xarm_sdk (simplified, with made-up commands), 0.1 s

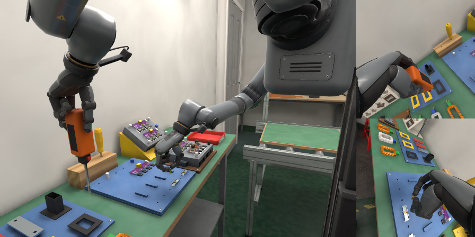R 417 128 70, -3 -2 -100, 63 77 -4, 0, tips 17 34 108, 24 53 109, 6 44 69, -13 41 62. L 484 390 290, -3 -2 -100, -100 -9 3, 35, tips 15 -21 123, 26 -71 124, 6 -73 124, -14 -43 57. Base. Camera 39 665 414, 51 -82 -24, -85 -52 -2
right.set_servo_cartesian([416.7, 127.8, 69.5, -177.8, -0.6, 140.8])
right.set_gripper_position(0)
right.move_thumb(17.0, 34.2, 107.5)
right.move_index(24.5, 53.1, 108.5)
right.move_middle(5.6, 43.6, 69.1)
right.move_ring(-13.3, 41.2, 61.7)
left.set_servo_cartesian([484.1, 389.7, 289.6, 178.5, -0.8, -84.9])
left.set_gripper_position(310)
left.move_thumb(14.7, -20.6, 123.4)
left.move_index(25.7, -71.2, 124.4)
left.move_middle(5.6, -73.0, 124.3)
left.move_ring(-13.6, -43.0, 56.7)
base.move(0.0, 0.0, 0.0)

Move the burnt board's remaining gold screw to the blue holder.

right.set_servo_cartesian([410.5, 162.5, 44.4, -177.4, -0.3, 136.8])
right.move_thumb(17.2, 36.2, 106.8)
right.move_index(24.5, 51.1, 107.4)
right.move_middle(5.6, 43.6, 69.8)
right.move_ring(-13.2, 41.2, 61.6)
left.set_servo_cartesian([484.0, 389.1, 290.7, 178.5, -0.8, -84.9])
left.set_gripper_position(177)
left.move_thumb(23.4, -71.9, 98.6)
left.move_index(23.8, -43.2, 114.5)
left.move_middle(5.6, -46.4, 113.3)
left.move_ring(-13.5, -43.0, 56.7)
